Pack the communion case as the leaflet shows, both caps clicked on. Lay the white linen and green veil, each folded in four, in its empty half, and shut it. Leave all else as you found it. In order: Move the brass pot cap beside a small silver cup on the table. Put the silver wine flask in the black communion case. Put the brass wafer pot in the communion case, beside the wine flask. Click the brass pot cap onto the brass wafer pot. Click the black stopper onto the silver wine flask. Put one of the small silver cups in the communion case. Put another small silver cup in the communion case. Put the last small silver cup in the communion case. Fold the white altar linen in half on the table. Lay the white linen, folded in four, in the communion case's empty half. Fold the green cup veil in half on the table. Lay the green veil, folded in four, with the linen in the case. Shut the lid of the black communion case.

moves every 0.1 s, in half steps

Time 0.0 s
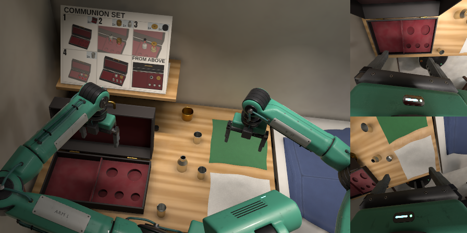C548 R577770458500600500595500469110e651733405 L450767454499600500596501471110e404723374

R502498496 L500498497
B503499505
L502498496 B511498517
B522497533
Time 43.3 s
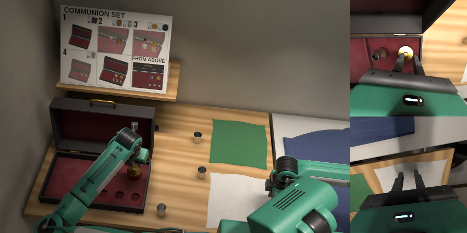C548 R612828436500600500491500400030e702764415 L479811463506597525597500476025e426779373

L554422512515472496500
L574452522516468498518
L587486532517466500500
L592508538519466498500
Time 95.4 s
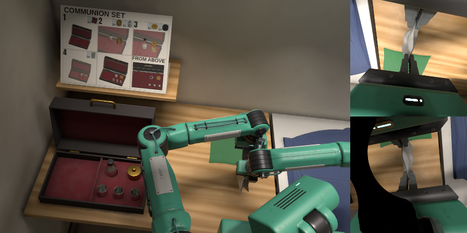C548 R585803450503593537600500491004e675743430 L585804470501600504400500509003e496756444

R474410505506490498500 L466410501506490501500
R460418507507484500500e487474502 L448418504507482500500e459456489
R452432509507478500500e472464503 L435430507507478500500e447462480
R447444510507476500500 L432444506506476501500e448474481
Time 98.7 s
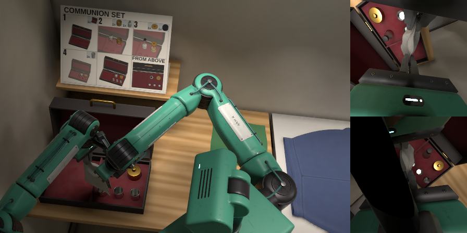C548 R453782431465590527561500579004e538729482 L436783441492599507439500421003e400744356

B505504521
B503502510
hold
hold
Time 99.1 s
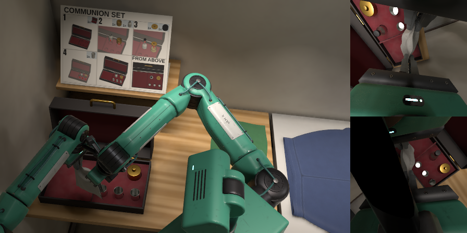C548 R449782427464590525557500582004e531729482 L431782437492599506442500418003e398744351

hold
hold
hold
hold
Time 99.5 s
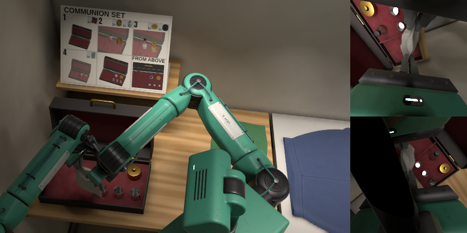C548 R449782427464590525557500582004e531730482 L431782437492599506442500418003e398744351

hold
R490500523504492499500 L489500518504492499500
R473502548508484497500 L471502537508484497500
R462504569511480494500 L457504555511480494500
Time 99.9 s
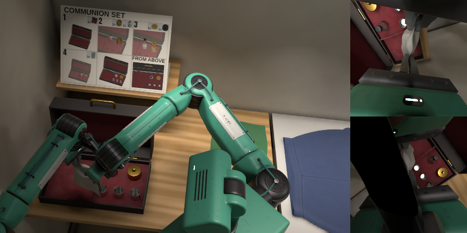C548 R446782432464590526553497585004e532730483 L428783441493599508447503415003e398745352

R456506578514476495500 L451506565514476495500
R454506582516474498500 L450508566516474495500
R457508583516474498500 L452510566518474497500
R460512583518474497500 L455512567519474498500e512510529
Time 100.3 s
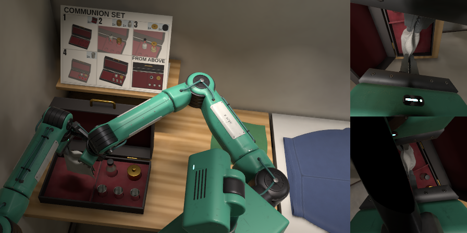C548 R436784450462588528536486592004e535732485 L417785455495598517464514408003e400748357

R460518583519474498500 L459516569519474498500e512510526
R466526584520476500500 L465524569522474499500
R474534582523476500500 L474534568524476499500
R485548576523480500500 L487548562524480499500
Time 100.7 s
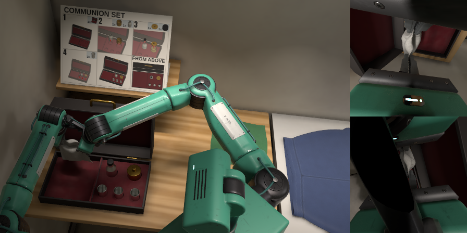C548 R429789467459585533520473594004e537735486 L409790468492596529480527406003e402752362

R495560566523484500500 L497558555523484500500
R500572543518488501500 L501574537518488501500
R500580517513492500500 L501582514514492502500
R497578480508496501500 L499580478510496500500
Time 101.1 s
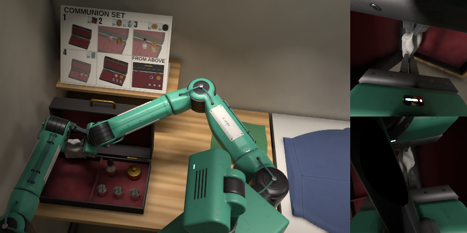C548 R428804479455580540510460591004e538742488 L408804478488591541490540409003e404762363

R496570448506498501500 L497570447507498500500e481540444
R497558427506500501500 L496558428507500500500e474530427
R497548420508500501500 L497548420507500500500
R497544417510500500500 L496544418508500501500
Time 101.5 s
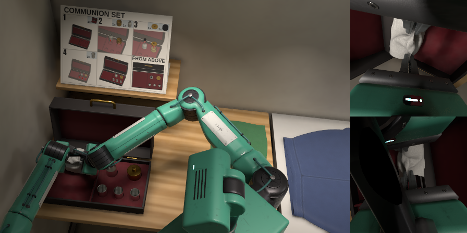C548 R426820466454577544509454588004e530750483 L407820465487587547491546412003e398769348

R497542417510500500500 L496542418510500500500
R498538421510500500500 L497540420510500500500
R497534427511500502500 L496536425510500500500
R498526441510500500500 L498526441510500500500
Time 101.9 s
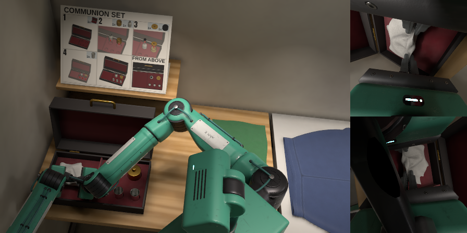C548 R425829449454573550509447584004e518755475 L405829447487584553491553415003e395775328

R500520457507500500513 L501518459507500500514
R501508479 L501508479503500500500
hold
R503498500
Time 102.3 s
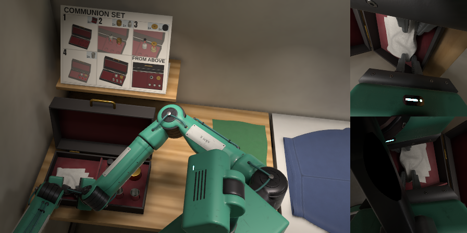C548 R424832443454571553509444583017e514757471 L405832442487582556491556417017e395776321

hold
hold
R503494498 L503494498
R515476486500500500503 L505476486
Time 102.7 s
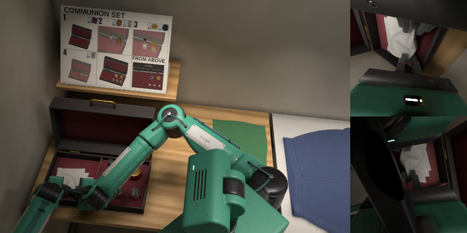C548 R424831443454571553509445583017e514757471 L405832442487582556491555417017e395776320

R527454477 L508454474
R538428484497506500500 L511434474497500500500
R547412499493512498500e527458525 L512422483492502499500e496484498
R555410516490518493500 L517414490487502500500e491452514
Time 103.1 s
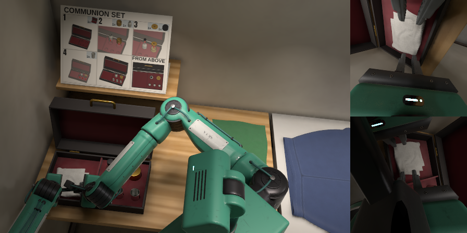C548 R432817439457573553512446584020e517749474 L406819437488583554491553416017e394772317

R561414524486524491500 L522414489483502498500
R562424526483528490500 L522418489482502496500
R560436523480528490500 L522434486482502496500
R553452520480530490500 L520450487482502496500
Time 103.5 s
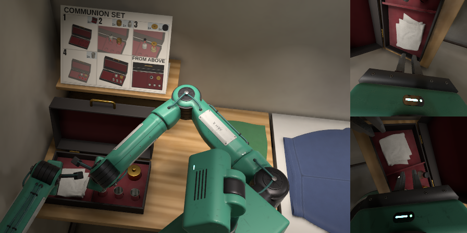C548 R444801444471582550525456586020e526741480 L410803434490589544491543410017e392760321

R546466518480530490500 L519464488480502497500
R542478516478530491500 L517474490480502497500
R542482516478530494510 L516480491482502496513
R541488511478528494500 L514484489483502498500
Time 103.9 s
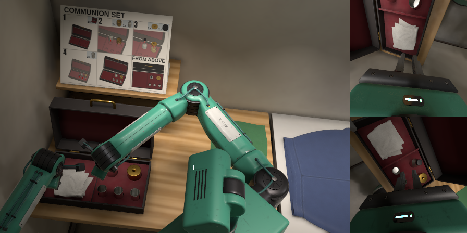C548 R453796448486590540542468585025e532740484 L414796432493595531491530405030e392756327

R540490510477528493500 L516488488483502498500
R537492509476528495500 L516492488482500496500
R537494509475528497500 L516492491482500496500
R537496509475526497500 L516494491482500496500
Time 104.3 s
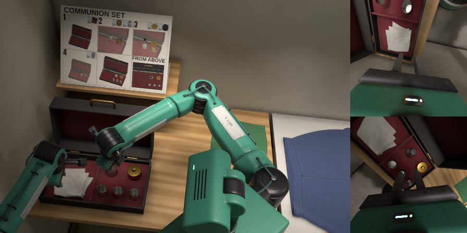C548 R461794450497597525558482579030e539743489 L416795430496598518490518402030e393753332

R534498509476526498500 L514496489482500496500
R533500507477526500500 L514498489482500496500
R530500507477524500500 L514498489483500498500
R525500506480520500500 L514500492486500498500
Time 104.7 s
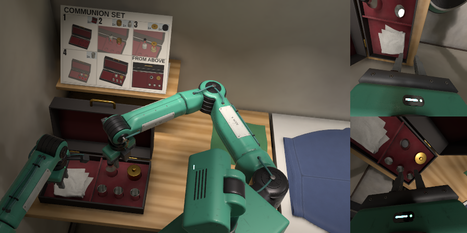C548 R468795451500600507572495569030e548748493 L419794427499600505491505401030e394752337

R520500503484514502500 L510500493490500497500
R510498500491508502500 L504500495494500499500
R504498499 L503498498
hold
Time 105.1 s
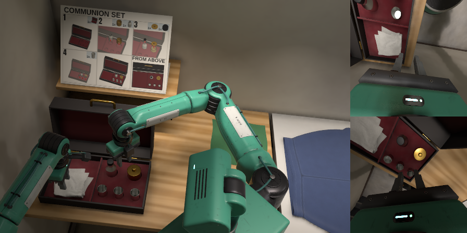C548 R470795452500600500577500564030e552750495 L420795427500600500491500400030e394751339

hold
L504518515500500500493
L505538534e507512530
L505550556500500500493
